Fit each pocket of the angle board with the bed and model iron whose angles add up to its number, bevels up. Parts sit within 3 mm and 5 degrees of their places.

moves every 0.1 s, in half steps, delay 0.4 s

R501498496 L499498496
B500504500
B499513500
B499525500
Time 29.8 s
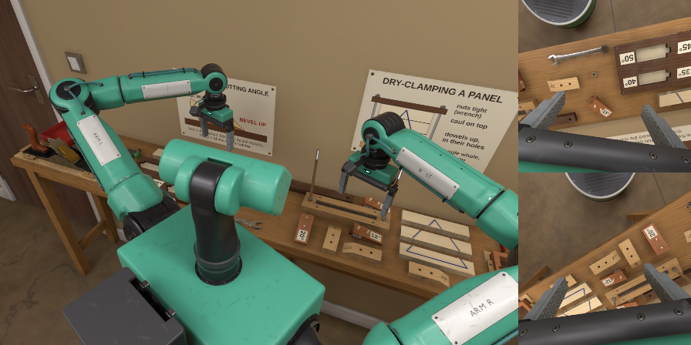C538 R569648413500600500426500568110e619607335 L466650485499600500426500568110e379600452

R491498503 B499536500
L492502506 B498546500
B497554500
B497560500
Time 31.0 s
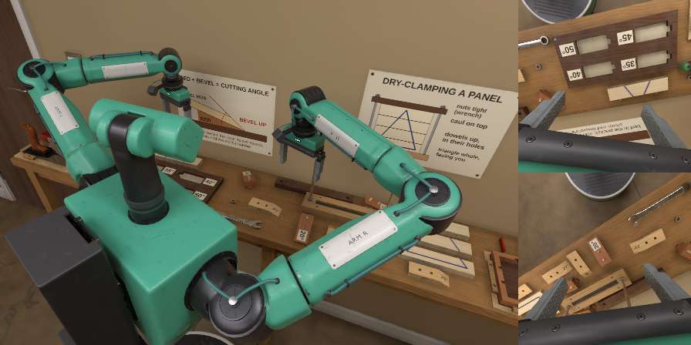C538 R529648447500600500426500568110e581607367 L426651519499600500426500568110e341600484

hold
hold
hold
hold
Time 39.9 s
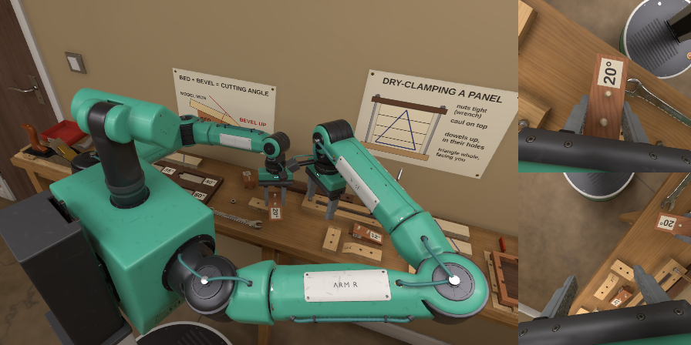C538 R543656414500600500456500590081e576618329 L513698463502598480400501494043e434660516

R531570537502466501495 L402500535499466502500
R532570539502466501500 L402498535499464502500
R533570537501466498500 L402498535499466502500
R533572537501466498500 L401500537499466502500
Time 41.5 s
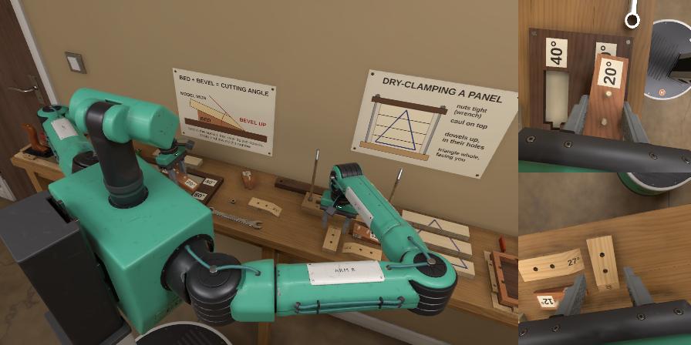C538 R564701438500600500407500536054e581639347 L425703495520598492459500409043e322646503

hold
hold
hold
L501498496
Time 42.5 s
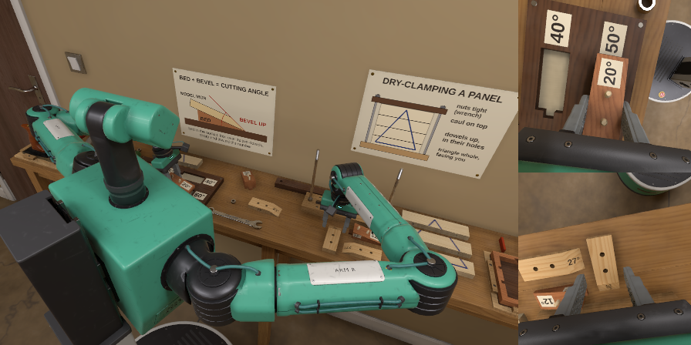C538 R564701438500600500407500536054e581639346 L423706496519598492463500407043e320645501

R500544500 L493506504
R500560500e500522515 L495510503
R500562500500500500500e500520513 L498512501502500501500
R501548498 L498512499
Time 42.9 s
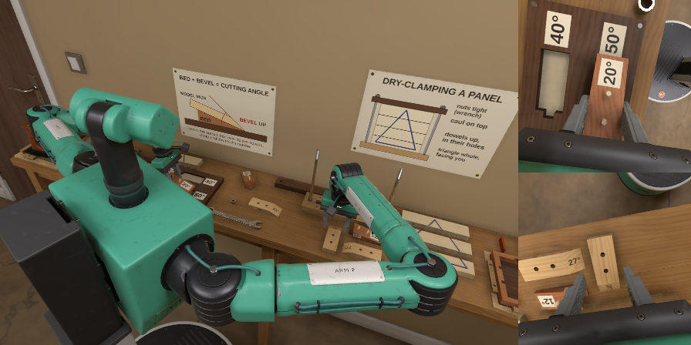C538 R564702438500600500407500536054e581639346 L423706496519598492464500407043e320645501

R501528498500500500460 L499510498
R499510498500500500460 L499506498
R499502498500500500460 L499506498
R499502498500500500490 L501510498
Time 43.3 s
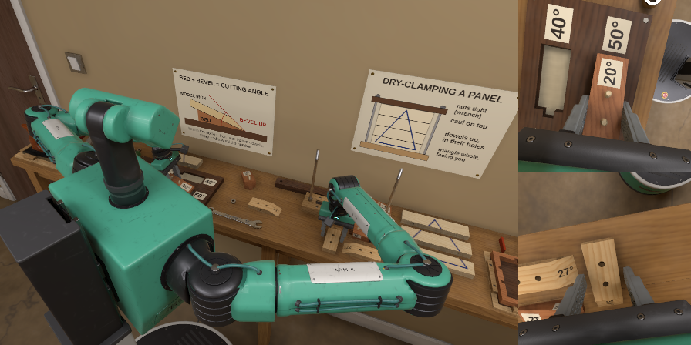C538 R564716438500600500407500536054e581644348 L422709497519598494464501407043e319645500

R499502498500500500490 L501512498
R499502498500500500490 L501508498
hold
hold
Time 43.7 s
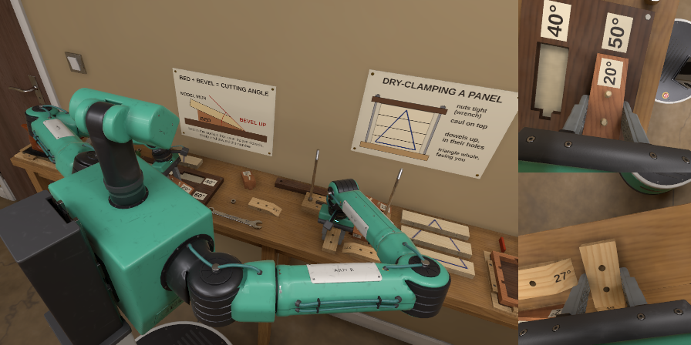C538 R564717438500600500407500536043e581644349 L422711497519598494464501407043e319645500

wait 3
R499472498 L499502498500500500511
R494442498500502500500
R468430509498512501500
R439436521495524503500 L499494498
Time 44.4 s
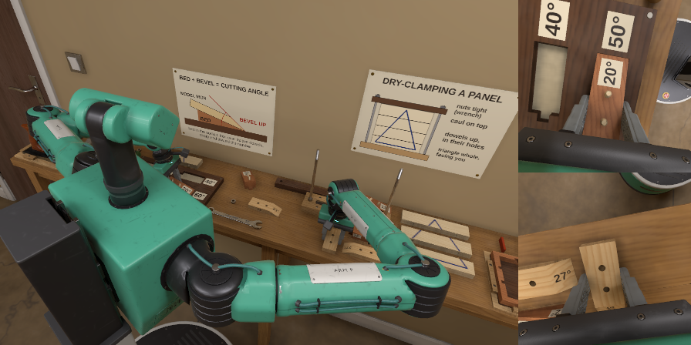C538 R564717438500600500407500536043e581645349 L422712497519598494464501407043e319645501

R415452531493530502500 L498474499
R403470535493532504500e490482572 L496452501
R399482536494532505500e485484577 L479438508501500502500
R399486536496532505500 L457436516502500507500e471482470
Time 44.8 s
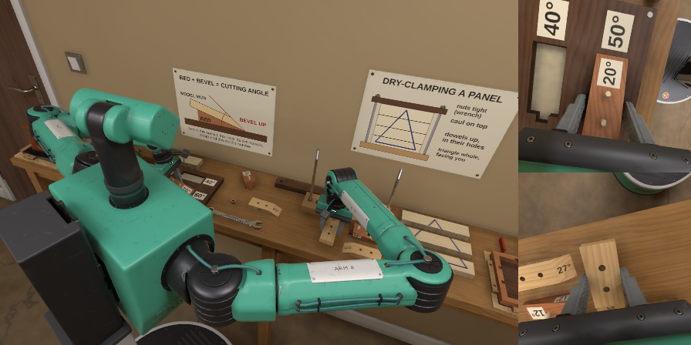C538 R560706440499600499409500542043e581641349 L422712497519598494464501407054e319645501

R399490536494532505500 L435446522503500509500
R398490538496532507500 L420460528503500509500
R397494537496532507500 L415470531503500509500
R398492538496532505500 L415472532503500509500
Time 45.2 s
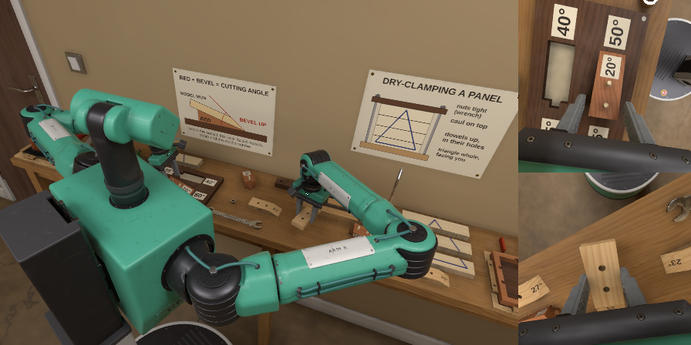C538 R538700448496600494423500563043e578636365 L419702499518598494464501407054e317643498

R398492538498532506500 L413476532503502509500e465480437
R398492538498532508500 L413478532505500510500
R398492538498532508500 L415478532505500510500
R398492538498532508500 L415480531503500511500
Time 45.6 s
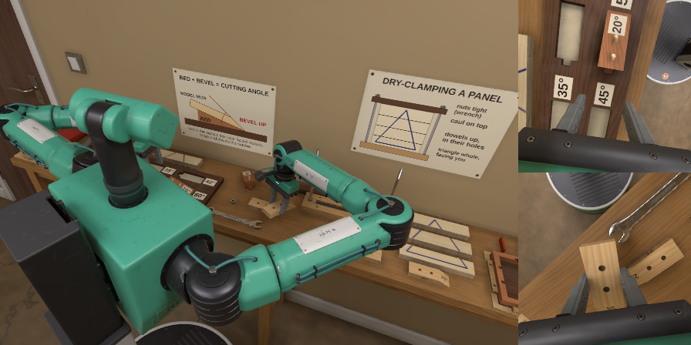C538 R513698459489599492443501582043e571635387 L399692506510599497464501407054e304634481

R398490538500532508500 L429484526501500509500
R398492538500532508500e447496563 L446486519502500507500e489496474
R400492540500534506500 L470490510
R400492540500532506500
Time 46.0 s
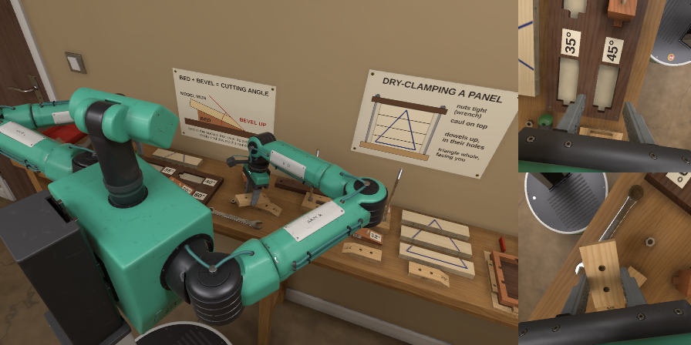C538 R492697467483598493463501593043e564636399 L381689513504600499464501407054e298631470

R400492539501532509500
R400492539501532509500 L501498496
R400494540502532507500
R398498540502532507500
